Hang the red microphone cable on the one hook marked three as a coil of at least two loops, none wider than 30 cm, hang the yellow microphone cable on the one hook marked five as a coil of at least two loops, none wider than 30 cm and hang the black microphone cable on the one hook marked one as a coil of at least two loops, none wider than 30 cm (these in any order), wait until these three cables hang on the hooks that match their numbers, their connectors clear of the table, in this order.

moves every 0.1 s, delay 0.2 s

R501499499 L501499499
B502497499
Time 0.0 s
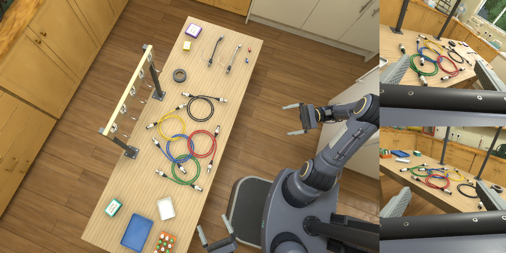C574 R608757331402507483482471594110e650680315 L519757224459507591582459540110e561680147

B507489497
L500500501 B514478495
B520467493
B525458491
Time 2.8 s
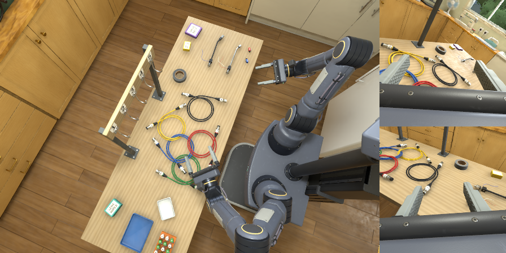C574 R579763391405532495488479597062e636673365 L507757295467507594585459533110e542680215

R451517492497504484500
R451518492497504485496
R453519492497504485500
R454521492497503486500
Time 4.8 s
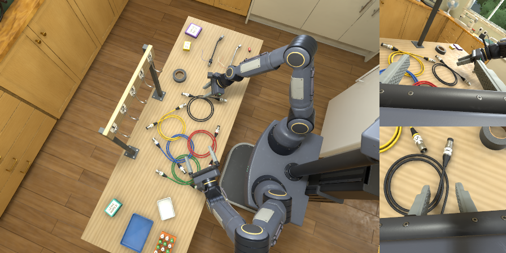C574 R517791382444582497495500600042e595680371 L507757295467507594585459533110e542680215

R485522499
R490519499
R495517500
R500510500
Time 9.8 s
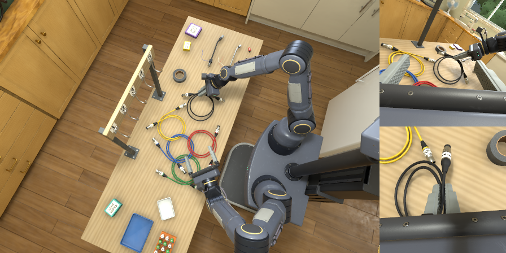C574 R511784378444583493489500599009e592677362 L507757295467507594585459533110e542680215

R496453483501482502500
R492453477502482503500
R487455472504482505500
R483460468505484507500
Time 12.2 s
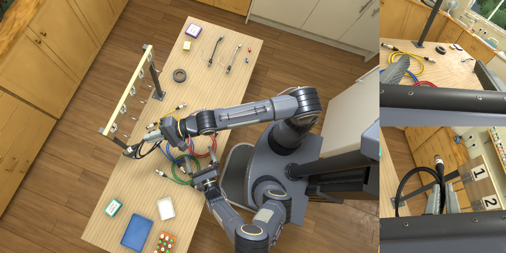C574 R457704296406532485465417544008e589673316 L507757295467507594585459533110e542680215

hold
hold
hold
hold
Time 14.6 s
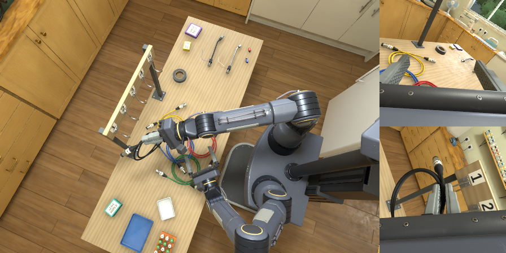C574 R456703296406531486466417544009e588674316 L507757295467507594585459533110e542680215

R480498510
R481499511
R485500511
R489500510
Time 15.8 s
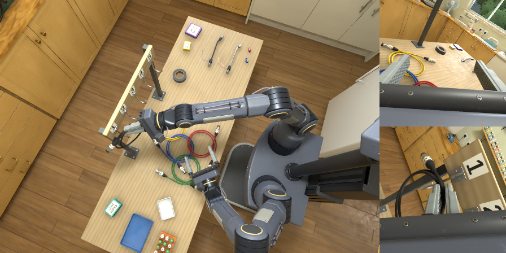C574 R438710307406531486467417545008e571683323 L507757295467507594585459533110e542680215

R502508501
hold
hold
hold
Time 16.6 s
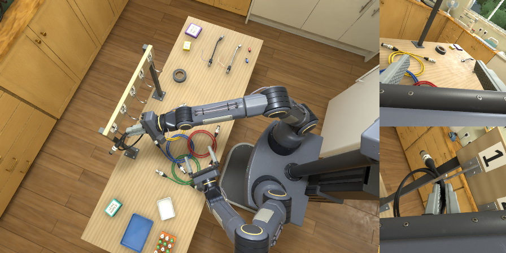C574 R439716307406531486467417545008e571683324 L507757295467507594585459533110e542680215

hold
hold
hold
hold
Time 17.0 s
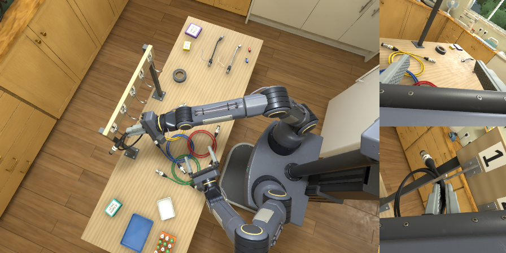C574 R439716307406531486467417545008e571683324 L507757295467507594585459533110e542680215

hold
hold
R501499501500500500522
hold
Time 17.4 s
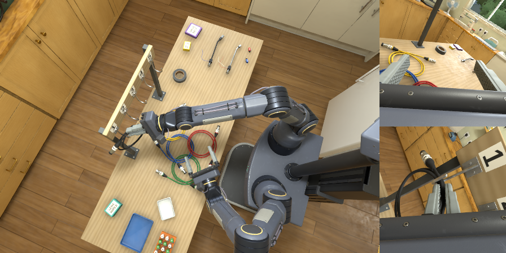C574 R439716307406531486467417545008e571683324 L507757295467507594585459533110e542680215

hold
hold
R502499500
hold
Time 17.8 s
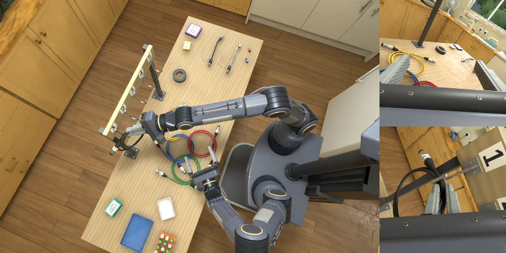C574 R439716307406531486466417545017e571683324 L507757295467507594585459533110e542680215

R506498501
R514495503
R524492503500500500504
R531491500
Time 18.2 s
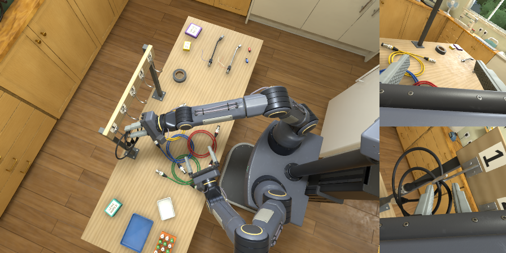C574 R439716307406531486466417545030e571683324 L507757295467507594585459533110e542680215

R536493497500500500513
R539495493
R538496491500500500518
R531497491
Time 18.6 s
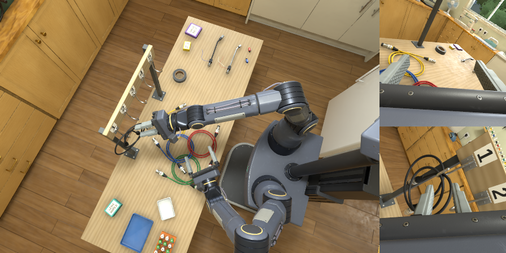C574 R453713307406531486467417545037e585674324 L507757295467507594585459533110e542680215

R522498494
R510499498
hold
hold
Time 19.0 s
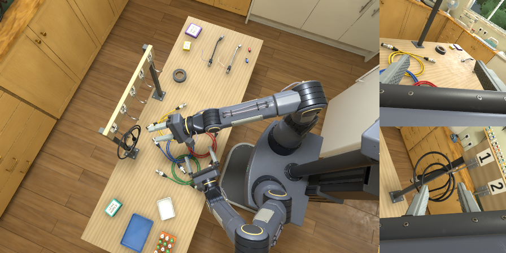C574 R464712303406530486467417545048e594670322 L507757295467507594585459533110e542680215

hold
hold
hold
R502499499
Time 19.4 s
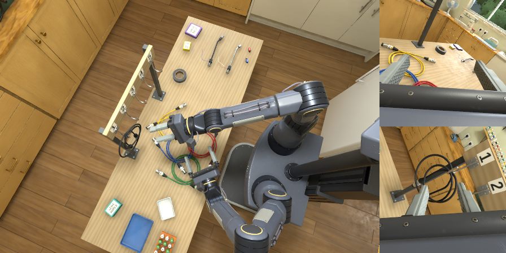C574 R464712303406531486466417545048e594670322 L507757295467507594585459533110e542680215

hold
hold
R501499501
hold
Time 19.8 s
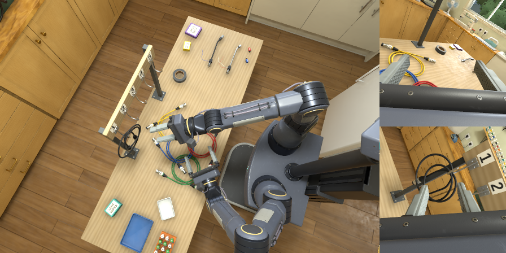C574 R464712303406531486466417545048e594670322 L507757295467507594585459533110e542680215

hold
hold
hold
hold
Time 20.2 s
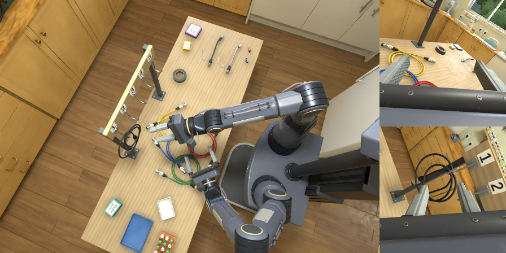C574 R464712303406531486466417545048e594670322 L507757295467507594585459533110e542680215

hold
hold
hold
hold
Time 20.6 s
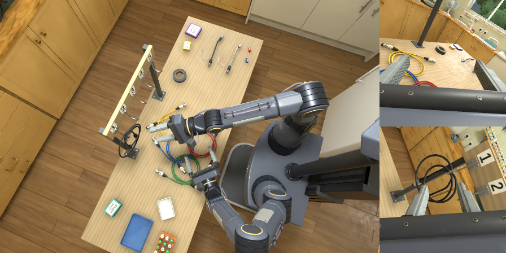C574 R464712303406531486466417545048e594670322 L507757295467507594585459533110e542680215

hold
hold
hold
hold
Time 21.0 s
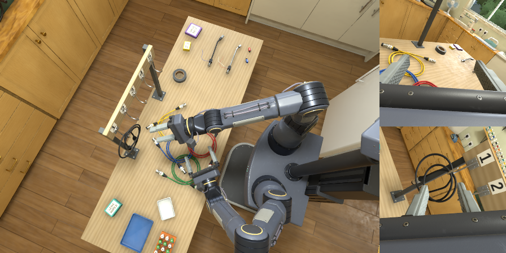C574 R464712303406531486466417545048e594670322 L507757295467507594585459533110e542680215

hold
hold
hold
hold
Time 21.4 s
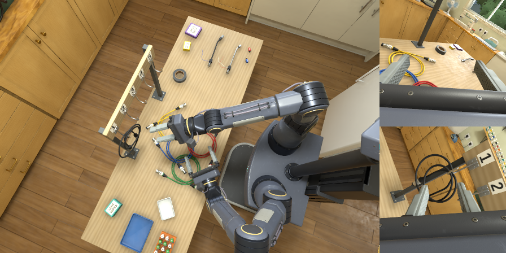C574 R464712303406531486466417545048e594670322 L507757295467507594585459533110e542680215

hold
hold
hold
hold
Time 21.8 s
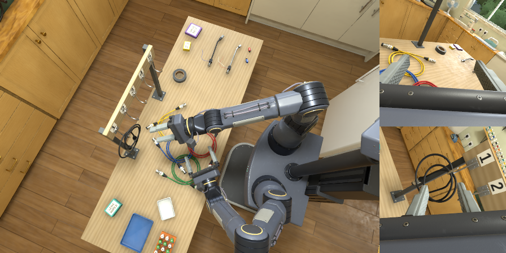C574 R464712303406531486466417545048e594670322 L507757295467507594585459533110e542680215

hold
hold
hold
hold
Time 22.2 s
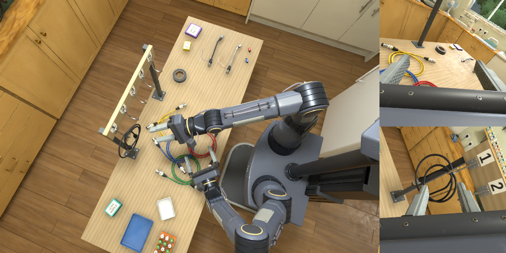C574 R464712303406531486466417545048e594670322 L507757295467507594585459533110e542680215

hold
hold
hold
hold
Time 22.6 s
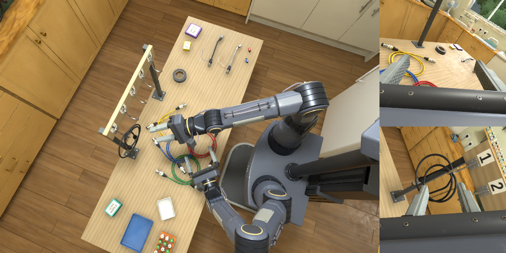C574 R464712303406531486466417545048e594670322 L507757295467507594585459533110e542680215

R503511507496502496500
R504524514492504492497
R504534520489506488500
R504538522488507487500
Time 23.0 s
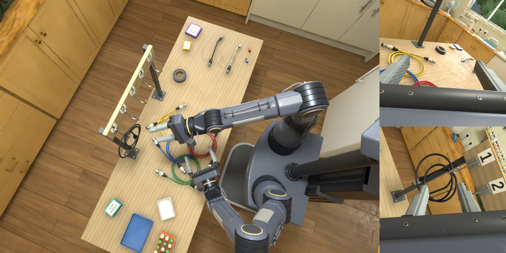C574 R464714304406532486465419547048e593670322 L507757295467507594585459533110e542680215

R505538522487507487500
R505539522487506487496
R505540523487506486500
R504540523487506486500e483509521
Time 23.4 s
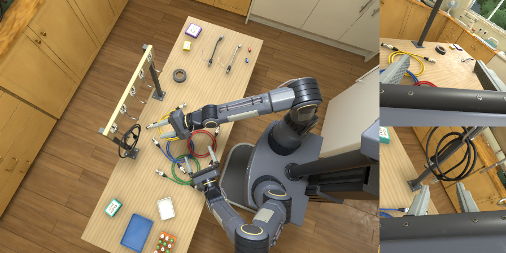C574 R466731313413548488456438565041e588672329 L507757295467507594585459533110e542680215

R501541523487507486500e480512522
R499542523487507487497e476515521
R495545524487506487500e472519520
R491548525488506487500e468525521
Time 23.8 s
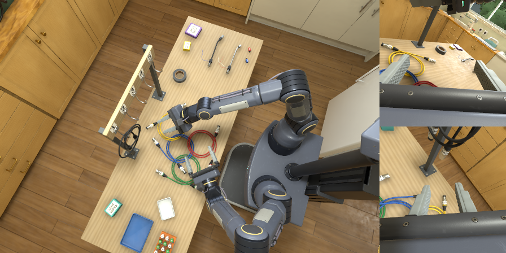C574 R467747322422561485453458578041e582675335 L507757295467507594585459533110e542680215

R485547524489506488500
R480546523490505490500
R476544522491504491500
R476541520493504492500
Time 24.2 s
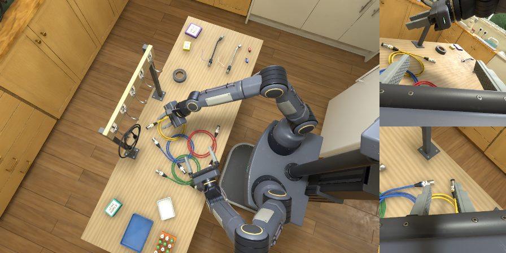C574 R462767332433571480455482588038e570685344 L507757295467507594585459533110e542680215

R480532516494503495500
R485524512496502497500
R492512507498501498500
R498504502
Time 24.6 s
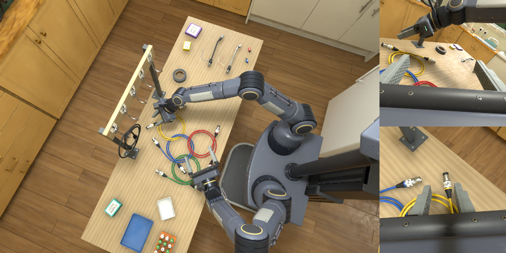C574 R452785340440576475459498591038e556702348 L507757295467507594585459533110e543680215

hold
hold
R495507497
R489516493
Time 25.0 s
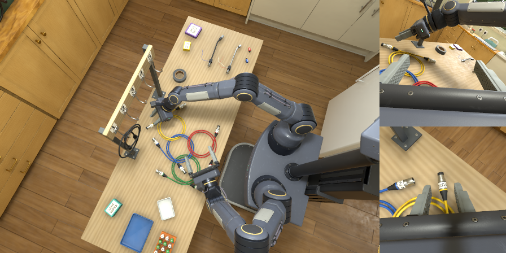C574 R450788342442577474460500591038e553706349 L507757295467507594585459533110e543680215

R487522492500501501500
R489521493
R493519495
R496515497
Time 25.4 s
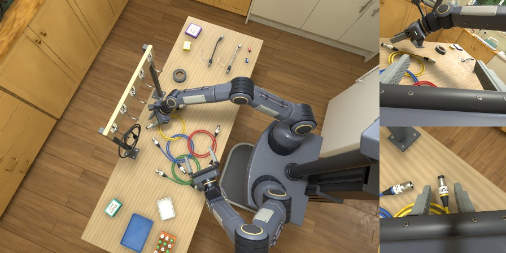C574 R446794340441577474460500592038e549712347 L507757295467507594585459533110e542680215

R499513499
R500511500
R501507500
hold
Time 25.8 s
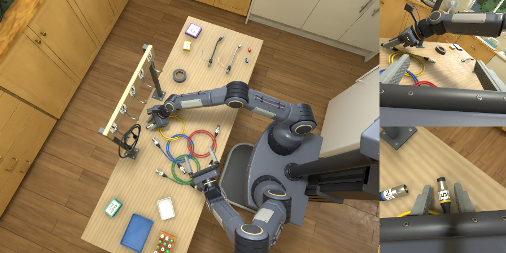C574 R443801338441577475460500592038e546718346 L507757295467507594585459533110e543680215

hold
R501499501500500500462
hold
hold
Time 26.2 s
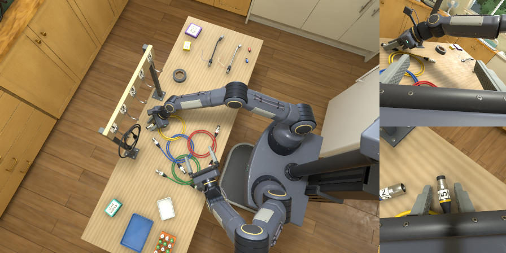C574 R443803338441576475460500592038e546719347 L507757295467507594585459533110e543680215

hold
hold
hold
R502497500
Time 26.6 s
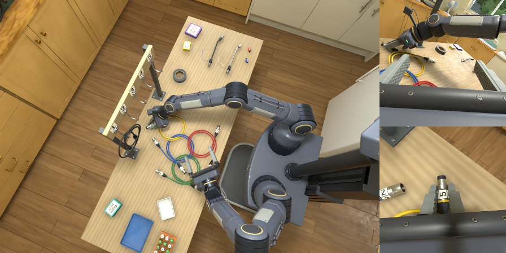C574 R443803338441577475460500592018e546720347 L507757295467507594585459533110e543680215

R503490500
R504480501
R508474504
R511474505
R510477504
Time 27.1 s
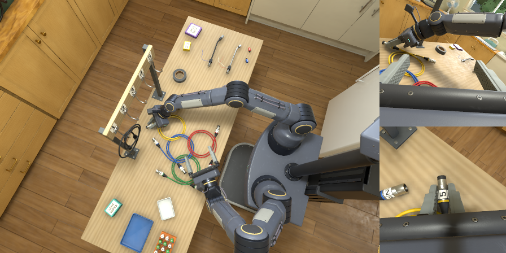C574 R444798339441576475460499592018e548714347 L507757295467507594585459533110e543680215

R508482503
R505490501
hold
hold
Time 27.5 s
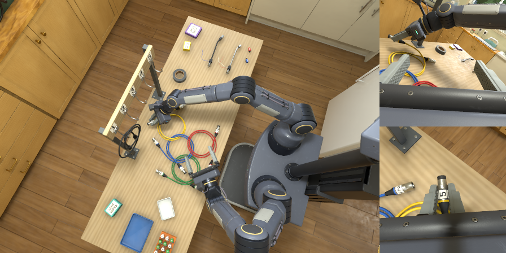C574 R447790340441576475460500592018e551709347 L507757295467507594585459533110e542680215

hold
hold
R501499501
hold
R501499501
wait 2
R510490504500505500500
R520480509500511499500
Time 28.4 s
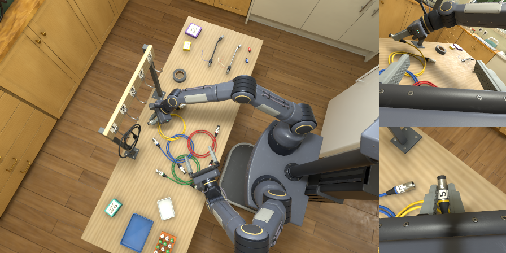C574 R448790340441577475460500592018e552708347 L507757295467507594585459533110e543680215

R527472512500515499500
R529472514500517498500
R531474518500518498500
R533476522500519498500
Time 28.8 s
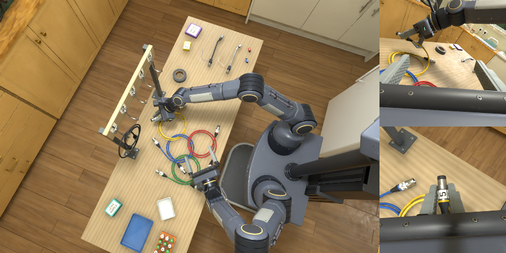C574 R454783343438577483473500596018e558698345 L507757295467507594585459533110e543680215

R534480524500519498500
R534483526500520498500
R535487528500520498500
R534493528500519498500
